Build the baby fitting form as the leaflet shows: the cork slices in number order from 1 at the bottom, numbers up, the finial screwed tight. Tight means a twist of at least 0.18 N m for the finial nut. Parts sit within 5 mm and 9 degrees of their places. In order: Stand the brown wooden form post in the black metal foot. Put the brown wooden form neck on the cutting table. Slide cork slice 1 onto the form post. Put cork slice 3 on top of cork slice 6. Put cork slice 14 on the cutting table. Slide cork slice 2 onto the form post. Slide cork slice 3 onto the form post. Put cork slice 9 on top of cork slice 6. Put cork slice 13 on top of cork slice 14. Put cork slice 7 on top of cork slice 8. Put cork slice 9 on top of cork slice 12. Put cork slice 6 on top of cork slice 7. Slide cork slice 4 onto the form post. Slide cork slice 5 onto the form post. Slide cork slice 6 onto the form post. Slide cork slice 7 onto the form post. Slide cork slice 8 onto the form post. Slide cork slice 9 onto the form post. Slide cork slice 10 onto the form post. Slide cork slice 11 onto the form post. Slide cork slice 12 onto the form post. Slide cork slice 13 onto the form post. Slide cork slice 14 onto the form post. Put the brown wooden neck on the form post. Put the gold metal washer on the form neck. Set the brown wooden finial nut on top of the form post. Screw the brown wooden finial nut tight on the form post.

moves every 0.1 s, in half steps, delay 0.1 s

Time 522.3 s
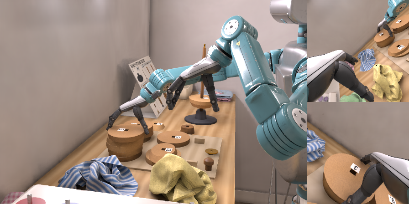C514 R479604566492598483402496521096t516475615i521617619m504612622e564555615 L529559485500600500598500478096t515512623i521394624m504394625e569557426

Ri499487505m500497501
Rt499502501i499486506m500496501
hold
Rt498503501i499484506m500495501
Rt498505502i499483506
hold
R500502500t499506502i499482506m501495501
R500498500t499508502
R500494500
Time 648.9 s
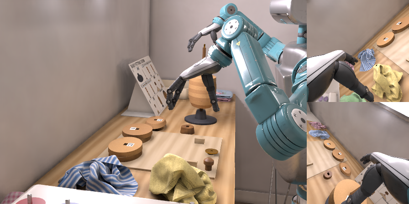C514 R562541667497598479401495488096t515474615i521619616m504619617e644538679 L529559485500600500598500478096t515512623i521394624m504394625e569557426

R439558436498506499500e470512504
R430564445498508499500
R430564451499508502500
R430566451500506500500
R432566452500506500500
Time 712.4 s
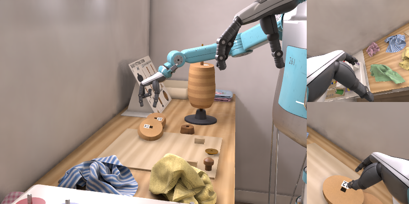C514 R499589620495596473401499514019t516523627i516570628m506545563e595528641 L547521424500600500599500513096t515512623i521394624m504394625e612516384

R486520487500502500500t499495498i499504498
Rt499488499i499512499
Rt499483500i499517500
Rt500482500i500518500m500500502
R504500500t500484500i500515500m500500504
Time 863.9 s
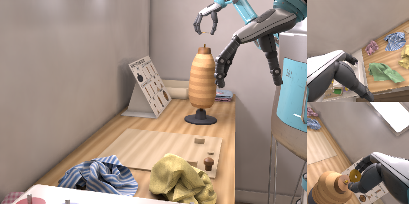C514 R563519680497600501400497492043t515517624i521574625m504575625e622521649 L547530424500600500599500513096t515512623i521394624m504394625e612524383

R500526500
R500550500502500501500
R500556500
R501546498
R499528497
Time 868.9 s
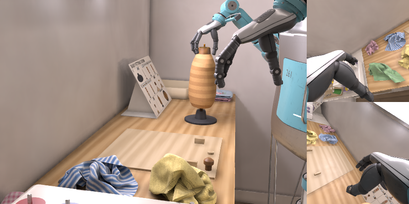C514 R556539636497599485403494476062t515508624i522585625m504585625e634539642 L547530424500600500599500513096t515512623i521394624m504394625e611524383

R470558410484482502500
R470558410484484502500
R472558409486486502500
R474558410488488503500
R475558408488490501500
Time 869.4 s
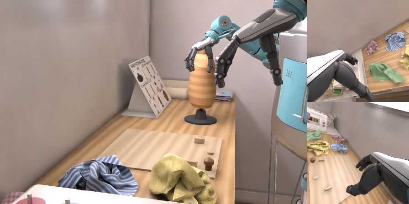C514 R549554612500596471408489463062t515508624i522585625m504585625e634544640 L547530424500600500599500513096t515512623i521394624m504394625e611524383

R475558408491492500500e484502502
R476556406493492501500e478498506
R478556407495494502500e471498507
R479556405
R479556405497500501500
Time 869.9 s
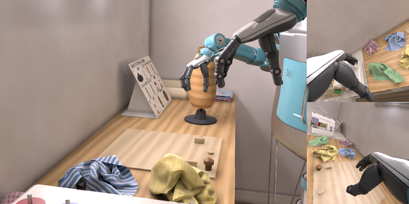C514 R543569587503594465411486457062t515508624i522585625m504585625e628545640 L548530424500600500599500513096t515512623i521394624m504394625e612524383

R481556404500500500500
R483556405502504501500e435532484
R486556404506506501500e442572457
R486554402509508500500e448600429
R487552400511512500500
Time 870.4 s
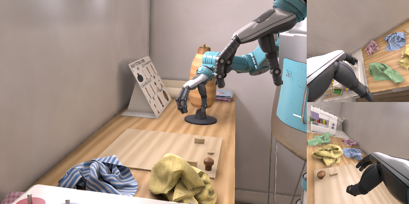C514 R539584562503594467410488458062t515508624i522585625m504585625e612551638 L547530424500600500599500513096t515512623i521394624m504394625e611524383

R490554399515516500500
R493552398520520500500
R494550399522522499500
R496546404525524498500
R499542412525526498500
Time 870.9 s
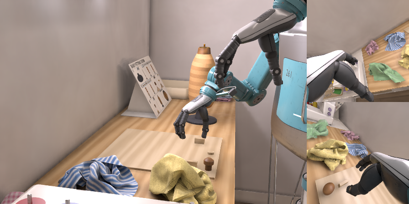C514 R536599536500598481404495471062t515508624i522585625m504585625e601577608 L547530424500600500599500513096t515512623i521394624m504394625e611524383

R500534426525524498500
R500526441521518498500
R499514467511510500500
R500506489504504502500
hold
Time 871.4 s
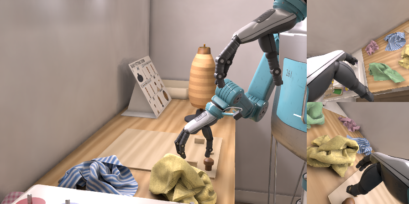C514 R536607519500600500401500489062t515508624i522585625m504585625e596583582 L547530423500600500599500513096t515512623i521394624m504394625e612524383

hold
hold
Rt500498501i499503501m500495499
Rt500491501i497510501m500479490
Rt500485500i495513501m501465472
Rt500483498i495516498m502466457
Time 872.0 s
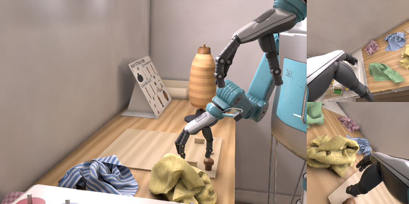C514 R536607519500600500401500489063t515506625i521589626m504579623e597583581 L547530424500600500599500513096t515512623i521394624m504394625e612524383

Rt500487498m501479464
Rm500492478
Rm501498494
Ri499503499m501499494
hold
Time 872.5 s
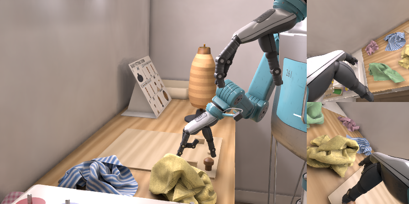C514 R536607519500600500401500489070t515488623i516603625m506544578e597583581 L547530424500600500599500513096t515512623i521394624m504394625e612524383

hold
Rm500500499
R499500502t500505501i500499500
R499490513501494498500t500512502i500493502
R496478529501484498500t500516501i500489501
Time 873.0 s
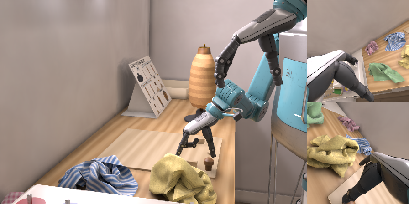C514 R536607520500600500401500489069t515490623i515604624m506543574e597583582 L547530424500600500599500513096t515512623i521394624m504394625e612524383

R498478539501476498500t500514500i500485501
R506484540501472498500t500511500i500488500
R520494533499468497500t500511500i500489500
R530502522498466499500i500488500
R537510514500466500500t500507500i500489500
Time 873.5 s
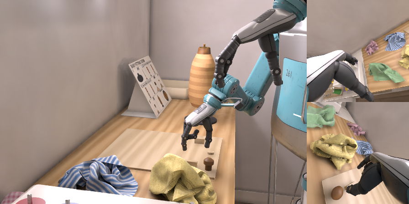C514 R539603529501600500406501465039t515510624i515585625m506543574e596581594 L547530424500600500599500513096t515512623i521394624m504394625e612524383

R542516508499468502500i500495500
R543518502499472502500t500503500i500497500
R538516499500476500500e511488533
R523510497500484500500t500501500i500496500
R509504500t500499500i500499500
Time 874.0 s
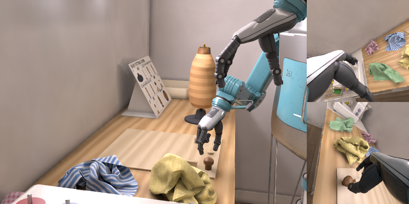C514 R549607530500600501419500442029t515516624i515576626m506543574e601577606 L548530424500600500599500513096t515512623i521394624m504394625e612524383

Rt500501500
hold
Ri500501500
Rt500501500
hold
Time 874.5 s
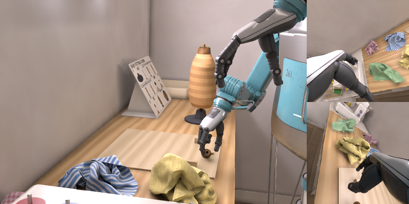C514 R549607530500600500419500441028t515517624i515576626m506543574e601577607 L547530424500600500599500513096t515512623i521394624m504394625e612524383

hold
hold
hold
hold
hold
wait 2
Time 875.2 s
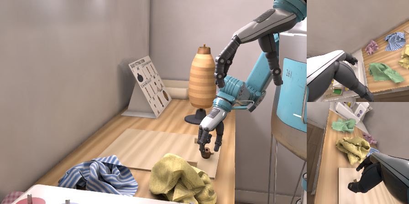C514 R549607530500600500419500441028t515517624i515576626m506543574e601577607 L547530424500600500599500513096t515512623i521394624m504394625e612524383

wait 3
R499488517493506497500t500495500i500506500
R500476535485514495500
R501480542479520493500t500495500
R500492539475524493500
R501498538473526492500
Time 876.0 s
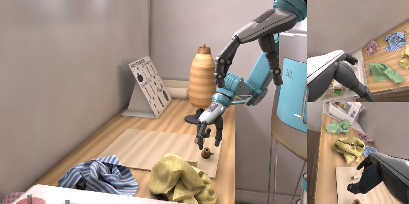C514 R549604535503600491414497448035t515513624i515581626m506543574e605574614 L547530424500600500599500513096t515512623i521394624m504394625e612524383

R502500536473526492500
R502500536474524490500
R501502538474524490500
R502502536473526492500
R502502536473526492500
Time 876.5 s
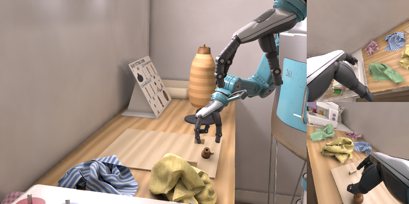C514 R550603544506594465405495471036t515512624i515582626m506543574e618568624 L547530424500600500599500513096t515512623i521394624m504394625e612524383

R502502536473526492500
R503506538473526492500
R503514547474524490500
R504526554475522491500
R504540556485516495500
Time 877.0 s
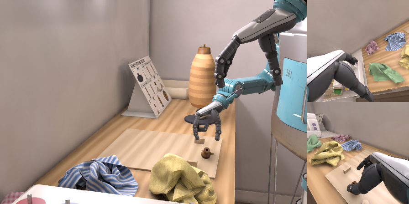C514 R550604554501581442400498495036t515512624i515582626m506543574e631561629 L548530424500600500599500513096t515512623i521394624m504394625e612524383

R502546549
R501532531
R501512512500500500500
hold
hold
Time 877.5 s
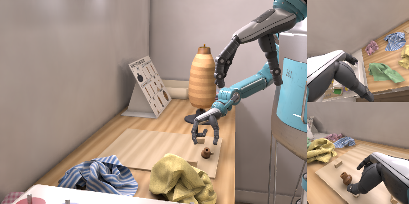C514 R551612564499577436400500502036t515512624i515582626m506543574e633555633 L547530424500600500599500513096t515512623i521394624m504394625e612524383

hold
hold
R499500497
hold
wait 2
R499512488500498500500t500502500i500499500
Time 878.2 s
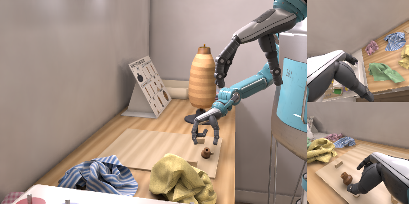C514 R551612563499577436400500502036t515512624i515582626m506543574e633555633 L547530424500600500599500513096t515512623i521394624m504394625e612524383

R499524478500496500500t500506500i500495500m500500499
R498528475500496500500t500503500i500498500m499500500
R498526479t500503500i500498500m499500500
R501524483500498500500t500500499m500500501
R501520483t500499500
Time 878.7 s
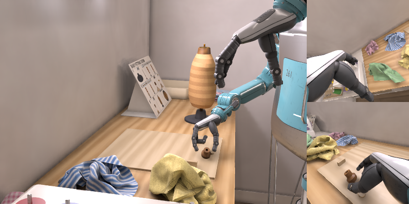C514 R550617559500577436400500500031t515515625i515579626m506543574e632560629 L547530424500600500599500513096t515512623i521394624m504394625e612524383

R500512489t500499500
hold
hold
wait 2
Rt500506500i500494500
Rt500511500i500489500
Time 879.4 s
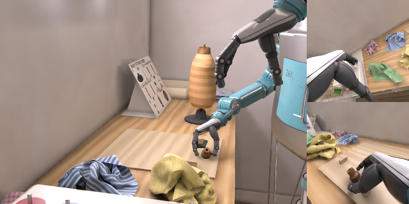C514 R550620556501577436400500499031t515515624i515579626m506543575e632563627 L547530424500600500599500513096t515512623i521394624m504394625e612524383

Rt500512500i500488500
Rt500511500
Rt500499500i500497500
Rt500502499i500495498m500500499
Rt500506498i501490497m500500497
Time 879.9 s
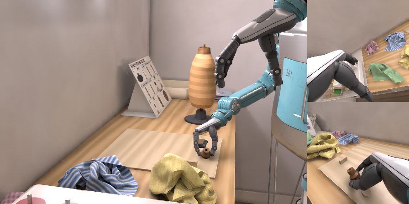C514 R550620557501577436400500499018t515524625i515569626m506543575e632563627 L548530424500600500599500513096t515512623i521394624m504394625e612524383

Rt501512497i502488497
Rm500500497
Rm500500497
Rm500500497
Ri501489497m500500497
Rm500500497
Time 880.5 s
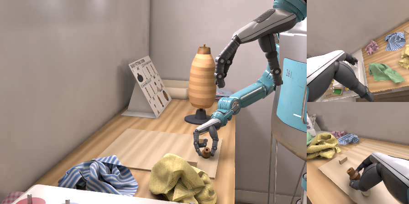C514 R550620556501577436400500499016t515525624i516567625m506544569e632563627 L547530424500600500599500513096t515512623i521394624m504394625e612524383

R497492501503500499500
R491478505509500500500m500500497
R485472509517500501500
R480478511526500501500m500500497
R475484513533502499500
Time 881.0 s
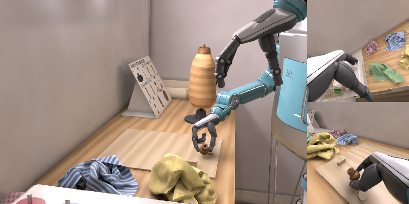C514 R548616558501582443400500499016t515525624i515567625m506544565e632563627 L548530424500600500599500513096t515512623i521394624m504394625e612524383

R472486514535502500500
R474488515535500500500m500501499
R474490515538500499500
R471492516538500499500
R472494514537500501500
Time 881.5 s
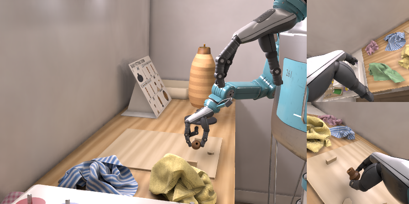C514 R541613563501596473400501500016t515525624i515567625m506545563e625569622 L548530424500600500599500513096t515512623i521394624m504394625e612524383

R474496515537500501500
R474498515535500500500
R472500514536500498500
R472502514538500499500
R474506515538500499500
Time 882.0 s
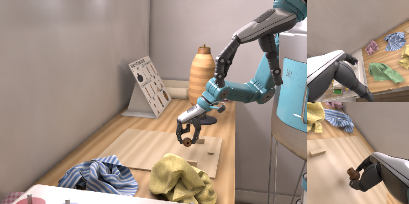C514 R534613568501600506400501500016t515525624i515567625m506545563e613574616 L547530424500600500599500513096t515512623i521394624m504394625e612524383

R474508515537500501500
R472508514535500500500
R473508512535500500500
R477510512531500499500
R483514510524500500500
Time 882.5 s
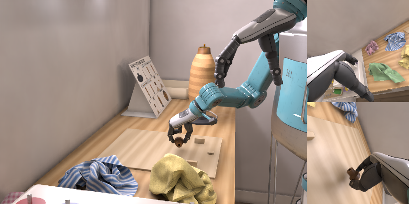C514 R527615573501592538400500501016t515525624i515567625m506545563e602576608 L547530424500600500599500513096t515512623i521394624m504394625e612524383

R488518508517500501500e484500493
R494520504
R497516501
hold
hold
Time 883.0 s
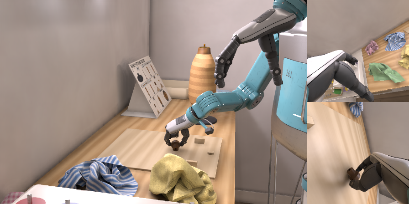C514 R524619575501588547400500501016t515525624i515567625m506545563e598577606 L547530424500600500599500513096t515512623i521394624m504394625e612524383

Rt502511498
hold
Rt501506499i501495499
Rt499500500i500500501
Rt499499500i500501500
Rt500498500i500501500
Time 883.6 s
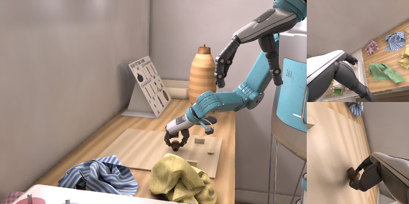C514 R524619575501588547400500501017t515524624i515568625m506545563e599577606 L547530424500600500599500513096t515512623i521394624m504394625e612524383

Rt500498500i500502499
Rt500497500i500503500
Rt500494500i500507500m500499504
Rm500500506
Ri500505500m500500506
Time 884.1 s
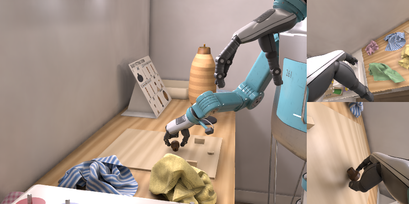C514 R524619575501588547400500501023t515520624i515572625m506544564e599577606 L547530424500600500599500513096t515512623i521394624m504394625e612524383

Rm500500506
Rm500499505
Rm500499504
hold
hold
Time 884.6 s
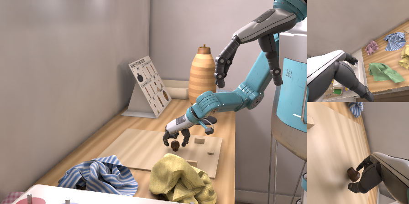C514 R524619575501588547400500501029t515516624i515577625m506543573e599577606 L547530424500600500599500513096t515512623i521394624m504394625e612524383

R501498503489500500500
R500496504476500500500
R501496507467500501500
R501494507465500500500
R499494506464500502500
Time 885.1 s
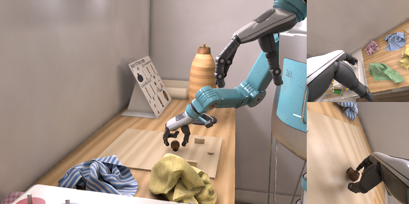C514 R525618576501595531400500501029t515516624i515577625m506543574e601576610 L547530424500600500599500513096t515512623i521394624m504394625e612524383

R499496506462500501500
R499498506462500501500
R500498509462500501500
R500500509462500501500
R501500507465500500500
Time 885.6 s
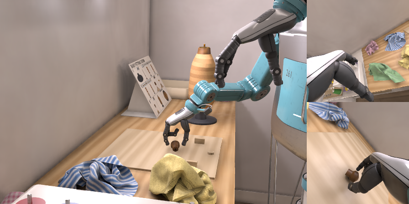C514 R524618576500600497400500501029t515516624i515577625m506543574e608571619 L547530424500600500599500513096t515512623i521394624m504394625e612524383

R499502506465500500500
R499502506462500501500
R500502509462500501500
R501502507462500501500
R500502504462500501500
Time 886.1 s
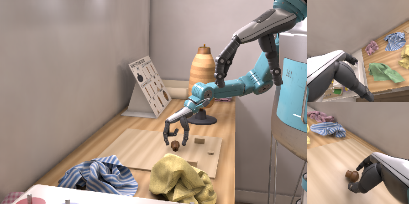C514 R525618576500593464400500500029t515516624i515577625m506543574e613566626 L547530424500600500599500513096t515512623i521394624m504394625e612524383

R499504506463500499500
R499504506463500499500
R499504506464500502500
R499504506467502501500
R500504504472502499500e502504496
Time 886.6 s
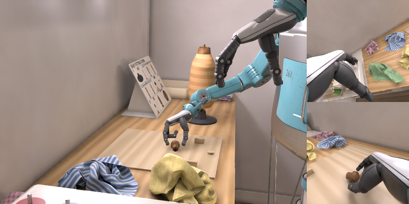C514 R524618577500576436400500500029t515516624i515577625m506543574e613560632 L547530424500600500599500513096t515512623i521394624m504394625e612524383

R500500500483500499500
hold
hold
hold
R500504500
R498506499
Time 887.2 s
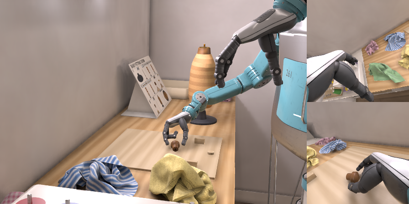C514 R524618577500569428400500501029t515516624i515577625m506543574e613560631 L547530424500600500599500513096t515512623i521394624m504394625e612524383

R498504499
R500502500
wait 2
Rt500503500i500497500
Rt500509500i500492500
Rt500512500i500488500
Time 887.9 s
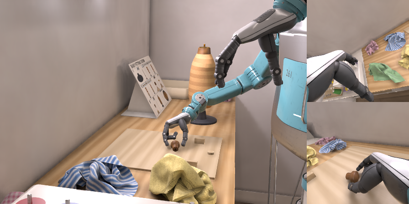C514 R524619577500569428400501501028t515517624i515577625m506543574e613561630 L547530424500600500599500513096t515512623i521394624m504394625e612524383

Rt500511500i500489500
Rt500503499i500496499
Rt501505498i501493498m500500498
Rt501510497i502489497m500500497
Ri501490497m500500497
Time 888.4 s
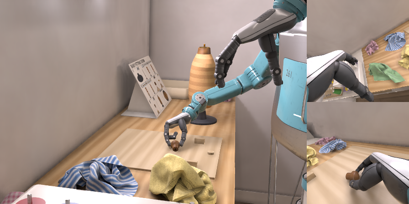C514 R524619577500569428400501501016t515524624i515568625m506543573e613561630 L547530424500600500599500513096t515512623i521394624m504394625e612524383

Rt501512498i501489498m500500497
Rm500500497
Rm500500497
Ri502489497m500500497
hold
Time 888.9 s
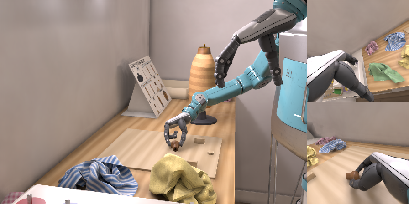C514 R524619577500569428400501501015t515526624i515568626m507543568e613561630 L547530424500600500599500513096t515512623i521394624m504394625e612524383

R500500500502502501500m500500497
R501496498511500500500
R502490496522500501500
R500486496528500501500i501489497m500501498
R501484492532498501500
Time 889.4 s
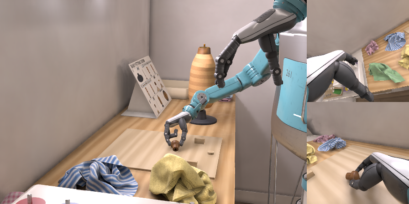C514 R524618577499575434400500501015t515525624i516568625m507543565e612557633 L547530424500600500599500513096t515512623i521394624m504394625e612524383

R499486493537500501500
R498488495539502500500
R500490496539500500500
R498492495540500503500
R499494493540500503500
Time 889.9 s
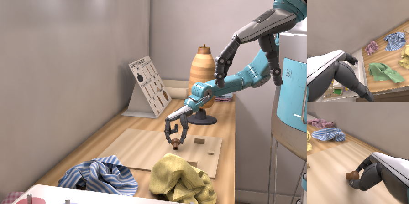C514 R524616576499592462400499501016t515525624i516568625m507544563e612560631 L548530424500600500599500513096t515512623i521394624m504394625e612524383

R501496492539500500500
R499496493539500500500
R499496493539500502500
R500496491539500502500
R501498492539500502500
